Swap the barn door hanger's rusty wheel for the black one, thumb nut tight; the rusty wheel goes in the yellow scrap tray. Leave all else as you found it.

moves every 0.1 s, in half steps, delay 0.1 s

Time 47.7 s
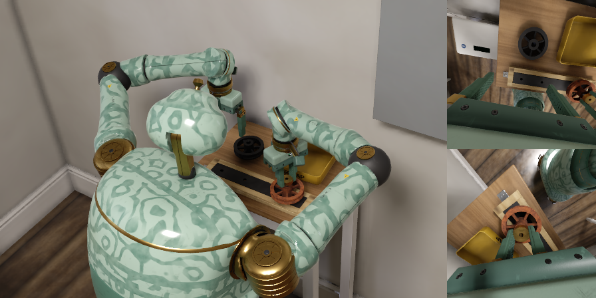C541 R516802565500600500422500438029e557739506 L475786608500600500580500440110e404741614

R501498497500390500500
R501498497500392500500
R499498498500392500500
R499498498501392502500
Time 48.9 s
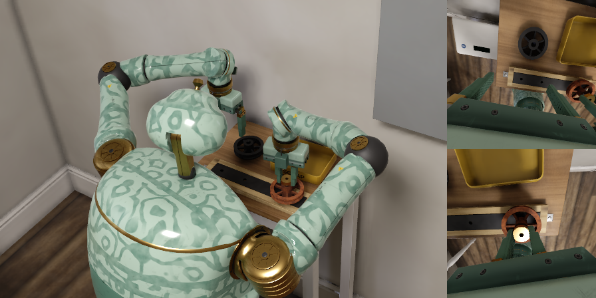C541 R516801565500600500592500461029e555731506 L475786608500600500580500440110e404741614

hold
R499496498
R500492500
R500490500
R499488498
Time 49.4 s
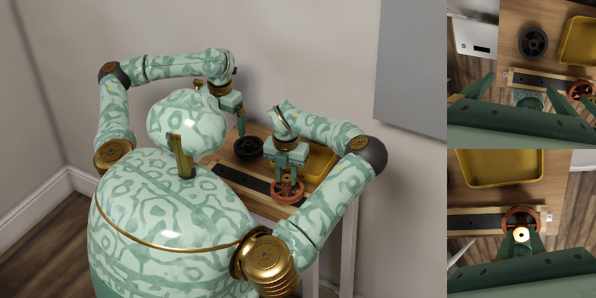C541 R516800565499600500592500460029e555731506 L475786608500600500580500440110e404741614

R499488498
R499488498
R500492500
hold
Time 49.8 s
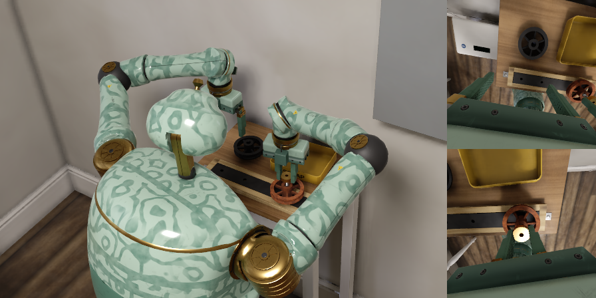C541 R516798565499600500592501460029e555730505 L475786608500600500580500440110e404741614

hold
hold
R499478498502504499500 L514500482
R504456494502508499500 L530500466
R525454473500510500500 L548500446501500502500
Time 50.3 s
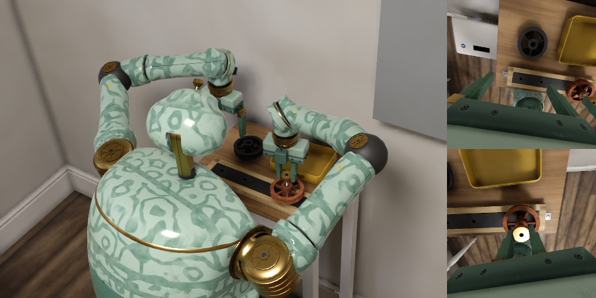C541 R516796565500600501591500459029e555728505 L476786607500600500580500440110e405741614

R548462451500510500500 L559502434
R563474437498510501500 L569504425
R570486429498510501500 L570504423
R573492425497508499500 L570502423
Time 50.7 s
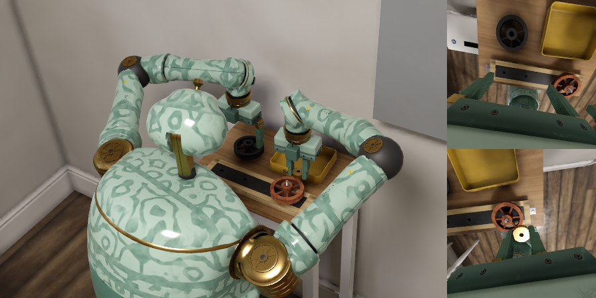C541 R525788556500600501588501452029e561723493 L489787593499600501580501440110e420738614

R574494423497508499500 L571502422
R573494425499510498500 L571502422
R573494425499510498500 L569504425
R573492425498510501500 L559516434e576510468
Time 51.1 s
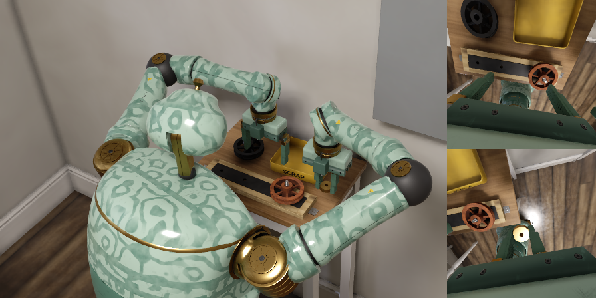C541 R542787540500600501584500446029e571723474 L505788576499600500580501440110e441734609

R570492429498508501500 L547530449
R558494441499506498500 L527536472
R545496454499504498500 L506534490
R531496468 L497524499
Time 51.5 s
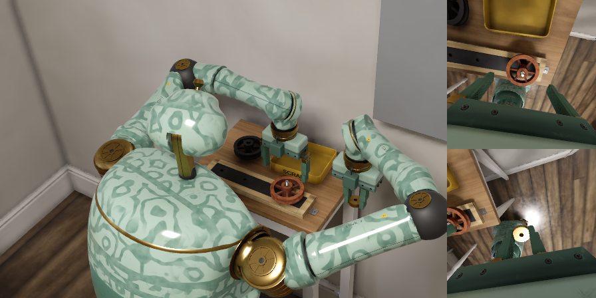C541 R557786525500600501581501441029e574724454 L516794565499600501580501440110e454737603

R521498479 L498510501
R510498489
L498500501
L498500501
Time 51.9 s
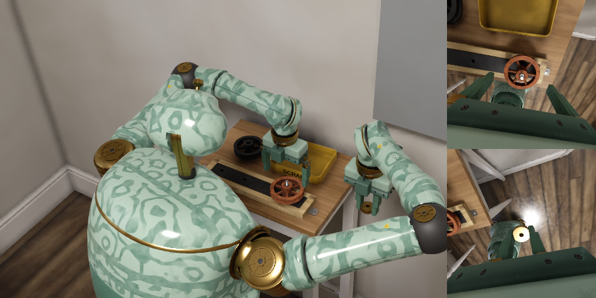C541 R562785520500600500580500440029e574725448 L515797565500600500580500440110e454739603

hold
L499502498
L500512500
L500528500
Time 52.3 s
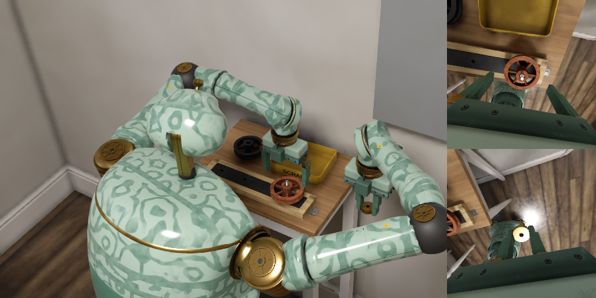C541 R562785520500600500580500440029e574725448 L515797565500600500580500440110e454740603

R500500500 L500546500
L500556500
L500548500
L499536498
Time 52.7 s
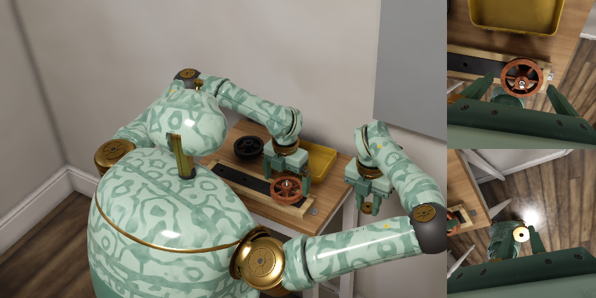C541 R562785520500600500580500440029e574725448 L516807565500600500580500440110e455746604

L499522498
L500514500
hold
hold
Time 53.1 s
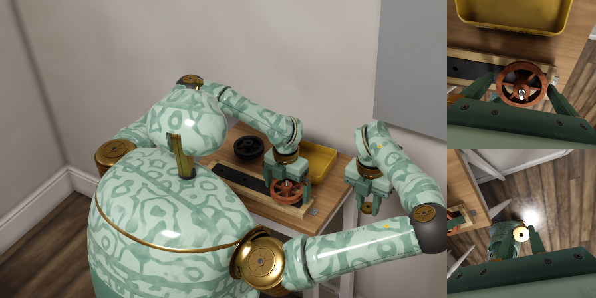C541 R562785520500600500580500440029e574725448 L516813565500600500580500440110e455750604

L497498499500500500470
hold
hold
hold
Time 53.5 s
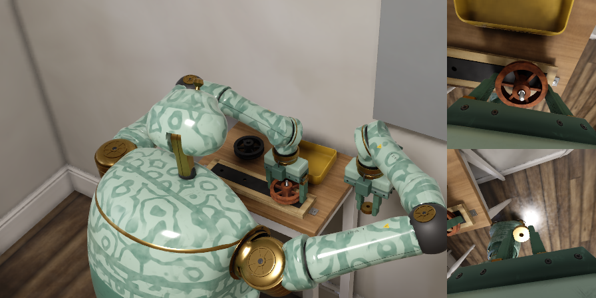C541 R562785520500600500580500440029e574725448 L516813565500600500580500440092e455750604

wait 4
L497498499
hold
hold
L497488499
L497474499e496490502
L497456499
L498440501
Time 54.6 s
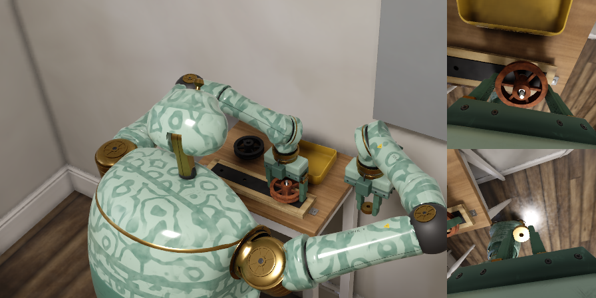C541 R562785520500600500580500440029e574725448 L516811565500600500580500440092e455749604

L498432501
L499432503
L505446515
L514464533
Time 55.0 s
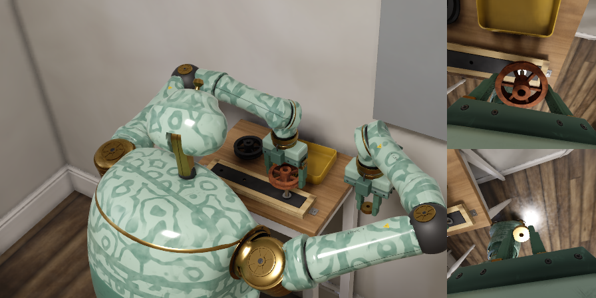C541 R562785520500600500580500440029e574725448 L515798566500600500580500440092e454740604

L525484557
L532498576
L533506584
L531508585e505532502
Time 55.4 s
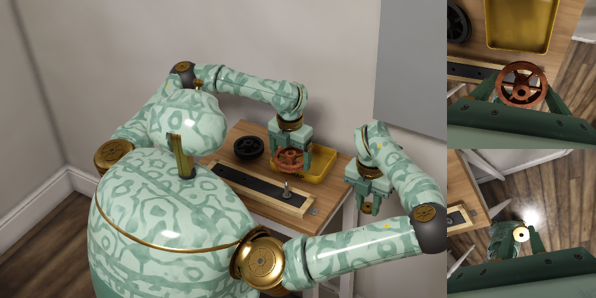C541 R562785520500600500580500440029e574725448 L520794578499600500580500440092e453739604

L531510585501500497500e511532499
L531516580
L526528563
L517540545
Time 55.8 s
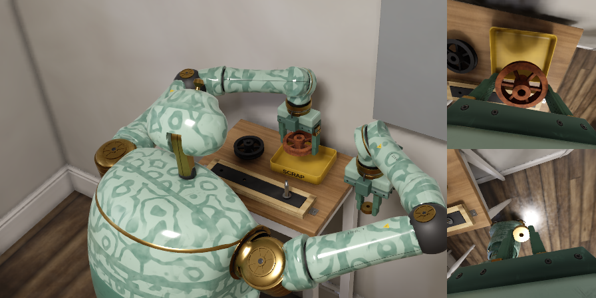C541 R562785520500600500580500440029e574725448 L527797596499600499580500440092e456746603

L508540523
L503530505
L499516498
L499506498500498500500
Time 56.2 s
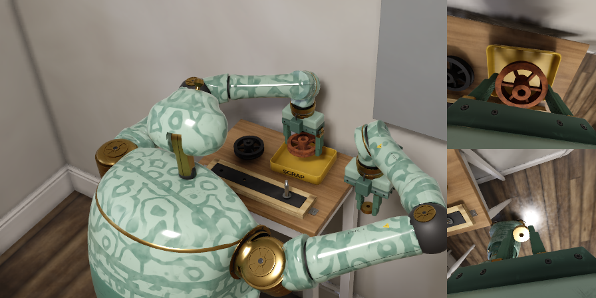C541 R562785520500600500580500440029e574725448 L530806603500600500580500440092e458752603

L499500498
hold
hold
hold
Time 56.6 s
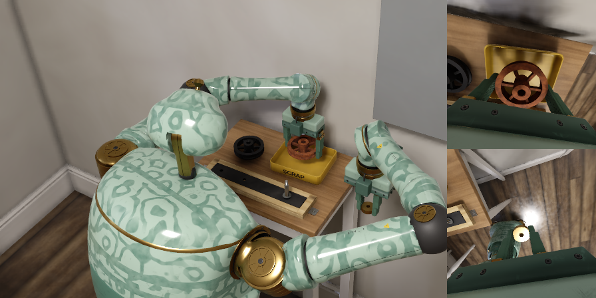C541 R562785520500600500580500440029e574725448 L530808603499600500581500441092e458753603

L499508498
L500522500501500497500
L500534500
L497538499
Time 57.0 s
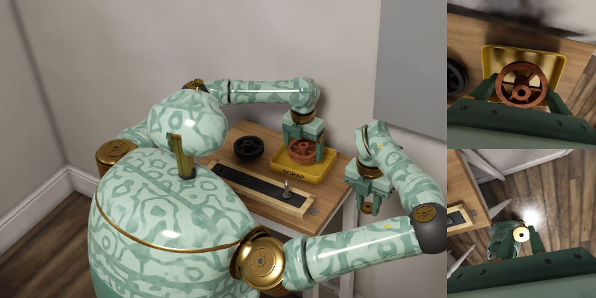C541 R562785520500600500580500440029e574725448 L530812603500600500581500441092e457755603

L499532498
L499520498
L499508498
L497502499
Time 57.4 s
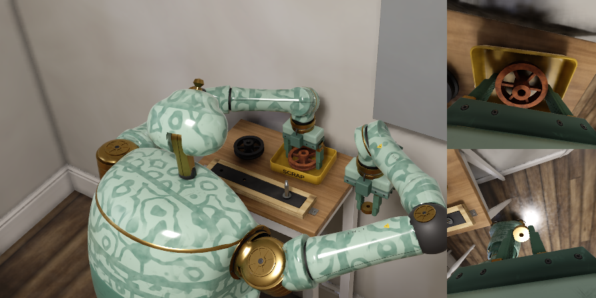C541 R562785520500600500580500440029e574725448 L530819603500600500581500441092e457759602

hold
hold
L500496500
hold
hold
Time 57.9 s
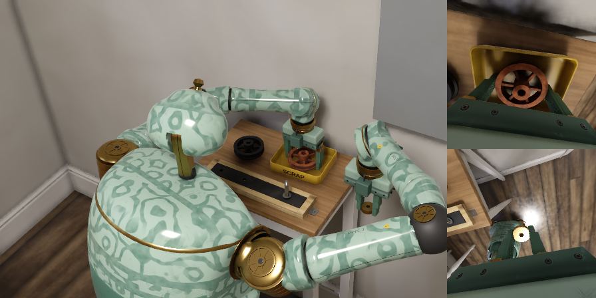C541 R562785520500600500580500440029e574725448 L530819603500600500581500441092e458759602

hold
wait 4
L499498498500500500512
hold
hold
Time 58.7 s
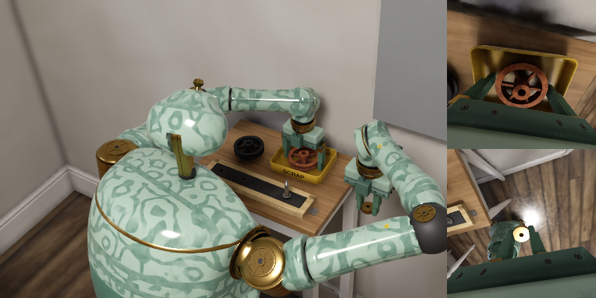C541 R562785520500600500580500440029e574725448 L530819603500600500581500441104e458759602

hold
L498496501
L497480499
L497460499
L494436501
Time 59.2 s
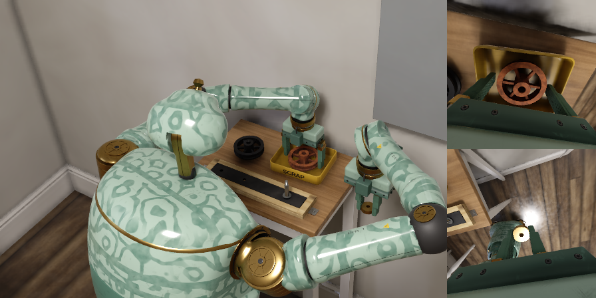C541 R562785520500600500580500440029e574725448 L530816603500600500581500441104e457758602

L483422506500500500506
L453440518
L426468531
L412488539
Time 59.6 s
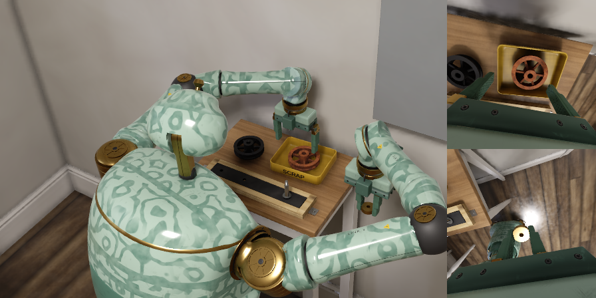C541 R562785520500600500580500440029e574725448 L523802605501600500581499441110e452750606

L408496539
L409500537
L410500538
L417502535
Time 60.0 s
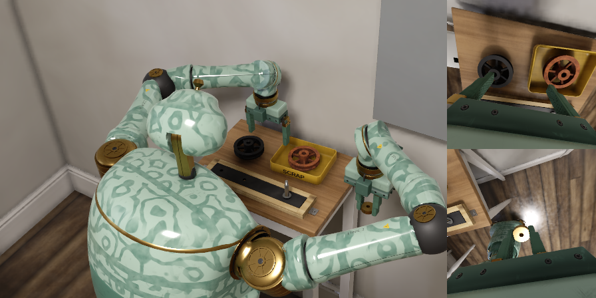C541 R562785520500600500580500440029e574725448 L503801614501600500581499441110e433749613

L430508529
L453518518
L477522508
L493516503501500502500
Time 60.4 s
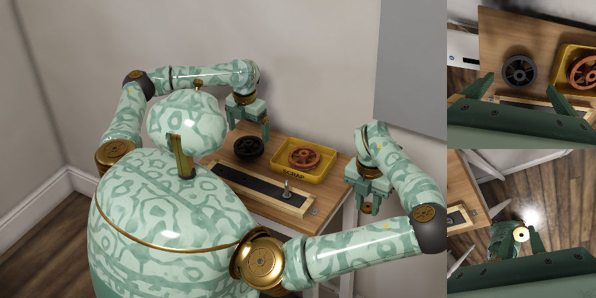C541 R562785520500600500580500440029e574725448 L491804620501600500581499441110e418751615

L497508499
L499502498
hold
hold
hold
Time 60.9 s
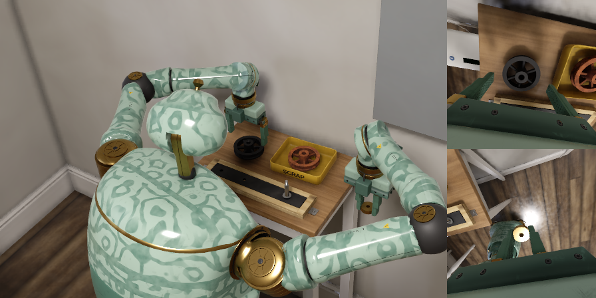C541 R562785520500600500580500440029e574725448 L490806620500600500581500441110e418752616

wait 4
L500512500
L500524500
L500538500
L500546500
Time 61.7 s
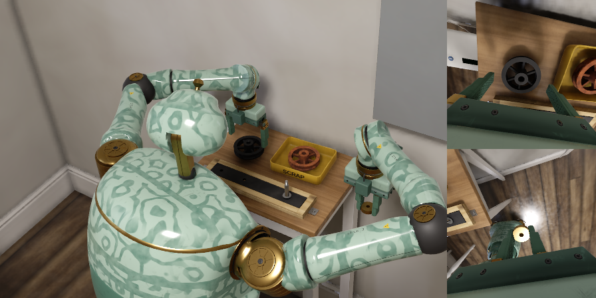C541 R562785520500600500580500440029e574725448 L490809620500600500581500441110e418754616

L500542500500500500500
L498530501
L497518499
L499512498500500500500
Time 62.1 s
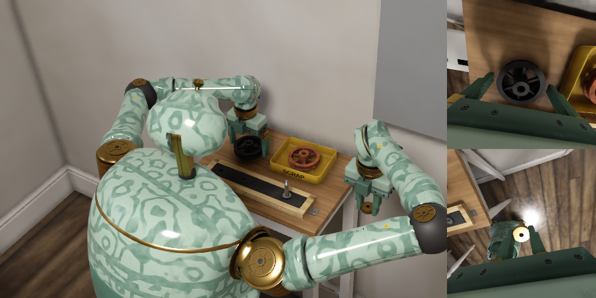C541 R562785520500600500580500440029e574725448 L491818620500600500581500441110e418758615

hold
hold
L498498501500500500470
hold
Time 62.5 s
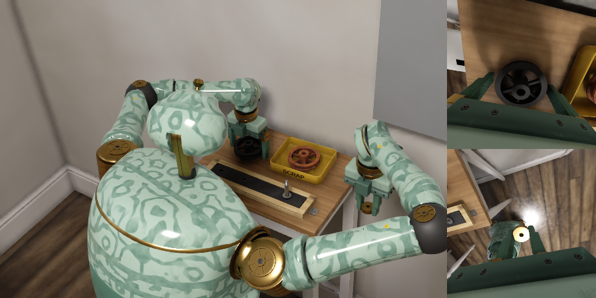C541 R562785520500600500580500440029e574725448 L491820620500600500581500441110e419759615

hold
hold
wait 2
L499484498
L499466498
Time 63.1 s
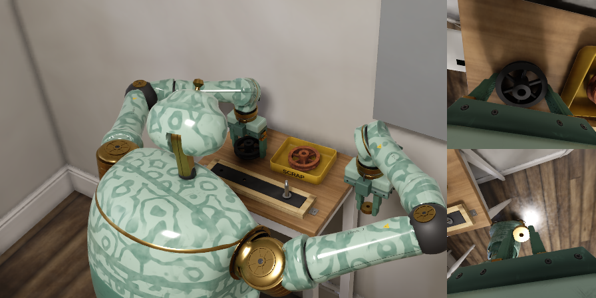C541 R562785520500600500580500440029e574725448 L490819620499600500581500441092e419759615

L499438498
L501416497
L507406486
L513410467
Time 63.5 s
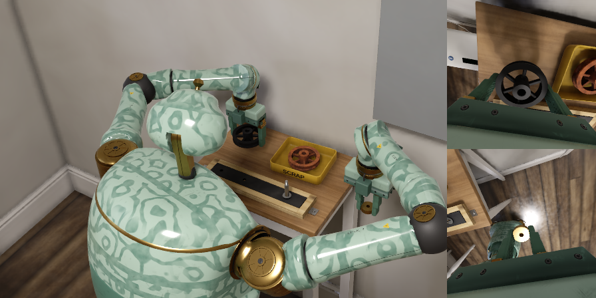C541 R562785520500600500580500440029e574725448 L491805620500600500581500441092e418753616

R499498498 L525436441
L537464418
L541482410
L540490408
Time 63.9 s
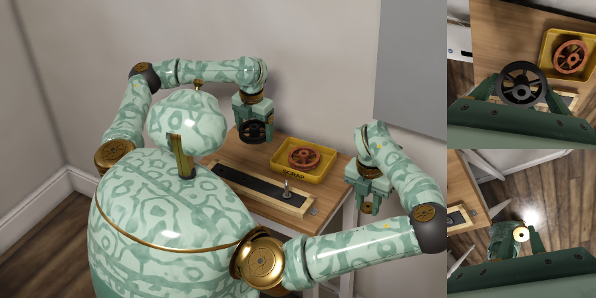C541 R562785520500600500580500440029e574725448 L497794606500600500581500441092e424744615

L539496406
L542496407e565496483
L542494407e565492478
L540496408
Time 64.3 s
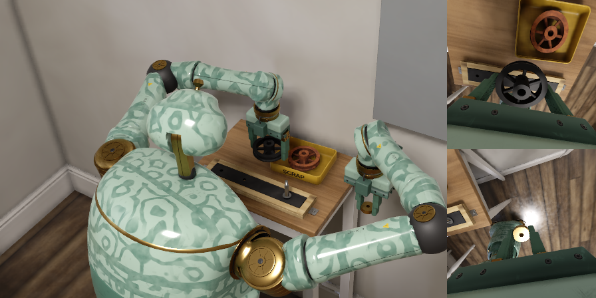C541 R562785520500600500580500440029e574725448 L507794585500600500581500441092e437741611

L537498414
L531500425
L522506449
L513512472
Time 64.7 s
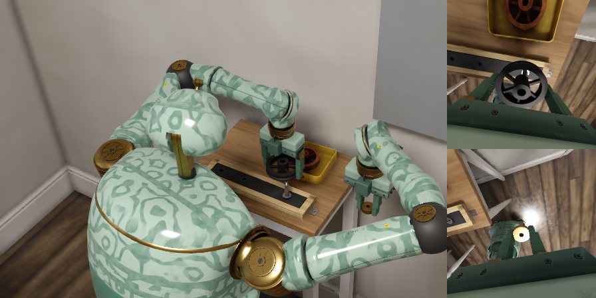C541 R562785520500600500580500440029e574725448 L514795568500600500580500441092e451738605

L505510487
L500504496
hold
hold
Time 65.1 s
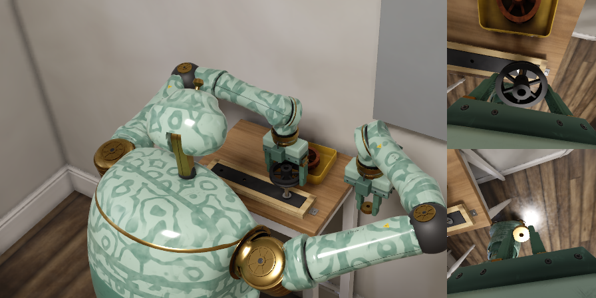C541 R562785520500600500580500440029e574725448 L516797565500600500581500441092e454740603

hold
L500498500
L498502501
L497506499
L499506498
L499506498
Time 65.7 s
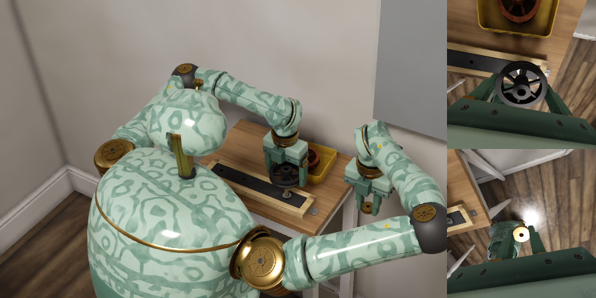C541 R562785520500600500580500440029e574725448 L516799565500600500581500441092e454741604

L499506498
L497506499
L497506499
L499506498
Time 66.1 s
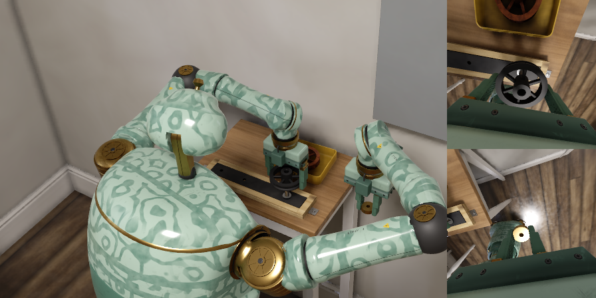C541 R562785520500600500580500440029e574725448 L516801565500600500581500441092e454742604

L499506498
L500506500
L498506501
L497504499
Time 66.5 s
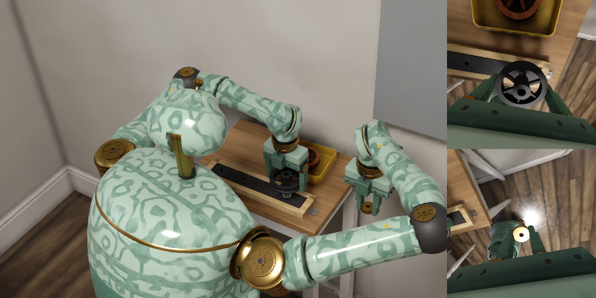C541 R562785520500600500580500440029e574725448 L516803565500600500581500441092e454744604

L499506498
L499506498
L499506498e501514502
L499506498
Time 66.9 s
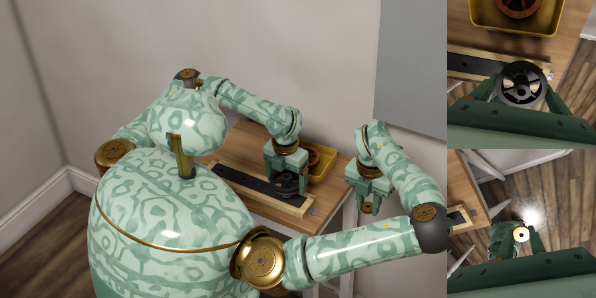C541 R562785520500600500580500440029e574725448 L516805565500600500581500441092e455745604

L500506500
L500506500
L499506498
L499506498
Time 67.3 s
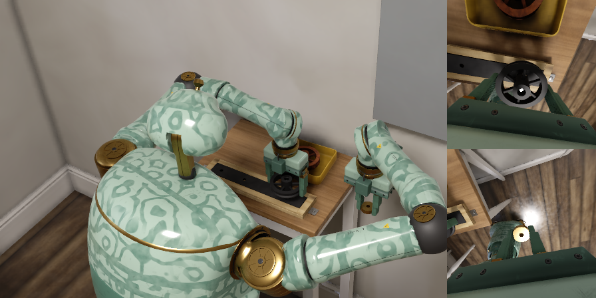C541 R562785520500600500580500440029e574725448 L516808565500600500581500441092e455748604

L500506500
L500506500
L499506498
L499506498
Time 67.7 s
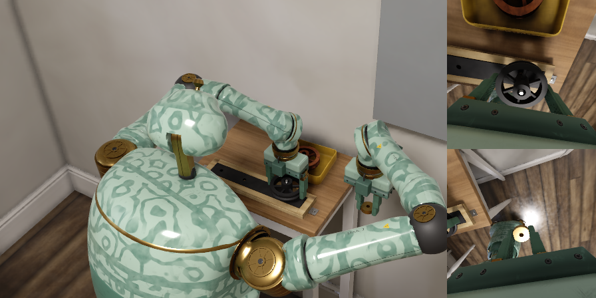C541 R562785520500600500580500440029e574725448 L516810566500600500580500441092e455749604

L499506498
L499506498
L499506498
L499504498
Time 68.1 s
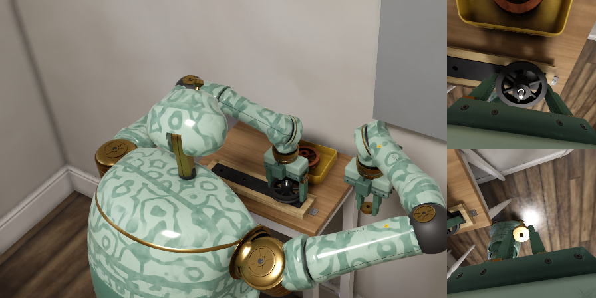C541 R562785520500600500580500440029e574725448 L516812565500600500581500441092e455751604

hold
hold
L499496498
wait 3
L499498498500500500518
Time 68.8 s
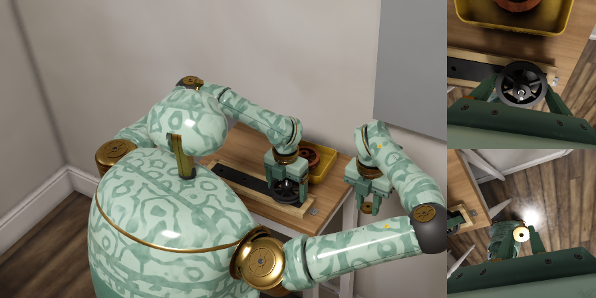C541 R562785520500600500580500440029e574725448 L516813565500600500581500441092e455751604

hold
hold
hold
L498494501
L498478501
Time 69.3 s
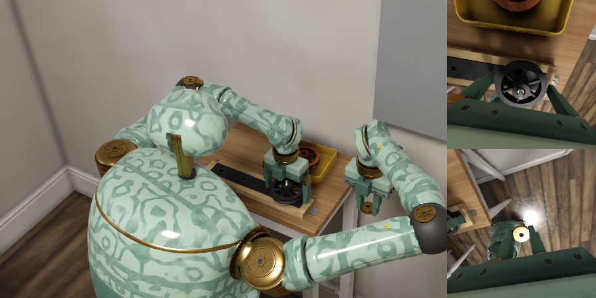C541 R562785520500600500580500440029e574725448 L516813565500600500581500441110e455751604

R494498505 L500454500
R482500518 L499430498
R466502532 L493418503
R448504549500496500500 L482416513
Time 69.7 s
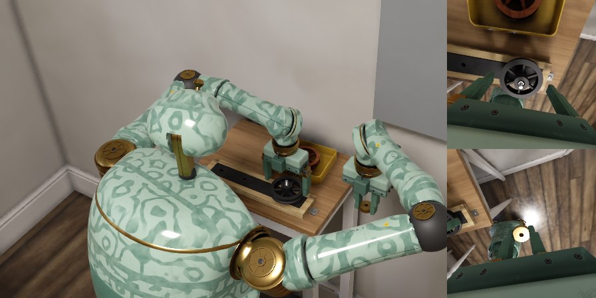C541 R560786521500600500580500440029e574725450 L516803565500600500581500441110e455744604

R436506561500492500500 L465430525
R433506565500490500500 L443460543e439480525
R432506568503490501500 L428484554e421498533
R429506569503490501500 L424492558e413506532
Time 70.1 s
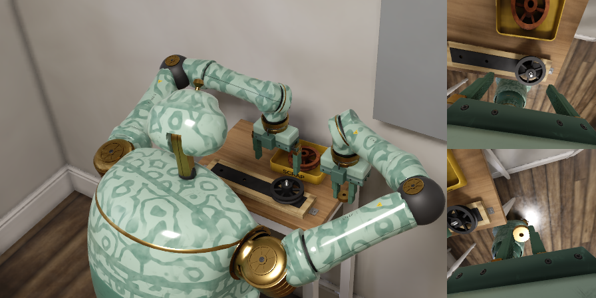C541 R548787534501600499583499444029e573724467 L508789571500600500580500441110e445735607

R431508568500490500500 L424494558e411508527
R431508568500490500500 L423494557e412510520
R431506568503490501500 L423494557
R431506568503490501500 L423496557
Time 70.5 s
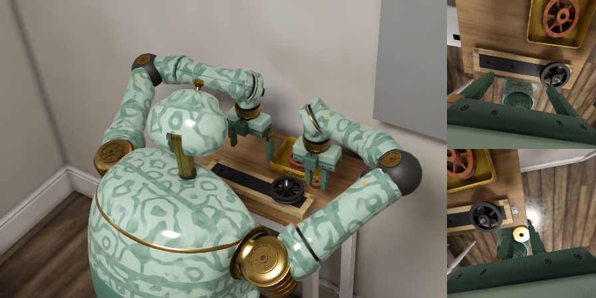C541 R532789550500600499587499451029e566724487 L492787584501600500580499441110e425737613

R437510563502490499500 L425496556
R445522553502490499500 L424496558
R462530536503492501500 L428496554
R484530517 L443496543
